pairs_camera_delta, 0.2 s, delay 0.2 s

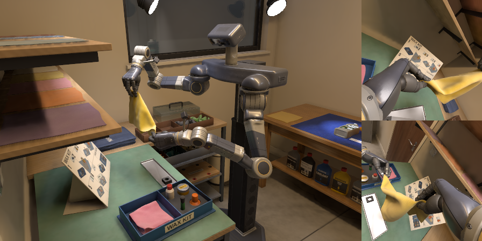R -238 -134 1297, -1 96 27, -38 24 -89, 0, tips 14 39 125, 26 49 125, 4 50 126, -10 43 56, -22 42 51. L -127 69 1196, -52 -9 85, 83 -27 48, 0, tips 13 -39 126, 25 -48 125, 7 -50 125, -10 -43 56, -22 -42 51. Base. Camera 1576, -3 -94 -35

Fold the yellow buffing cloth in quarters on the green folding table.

R: position x=-7 y=+11 z=+24 rotation rx=+0.1 ry=+5.2 rz=+1.9 thumb thumb_x=+4 thumb_y=+26 thumb_z=-10 index index_x=-6 index_y=-12 index_z=-5 middle middle_x=+1 middle_y=-12 middle_z=-7 ring ring_x=+0 ring_y=+0 ring_z=+0 little little_x=+1 little_y=-1 little_z=+0 | L: position x=-10 y=-12 z=-9 rotation rx=-12.6 ry=+5.9 rz=-1.5 thumb thumb_x=+4 thumb_y=-27 thumb_z=-11 index index_x=-5 index_y=+10 index_z=-4 middle middle_x=-2 middle_y=+10 middle_z=-6 ring ring_x=+0 ring_y=+0 ring_z=+0 little little_x=+1 little_y=+1 little_z=+0 | base forward=+0 left=+0 turn_left=+0.0
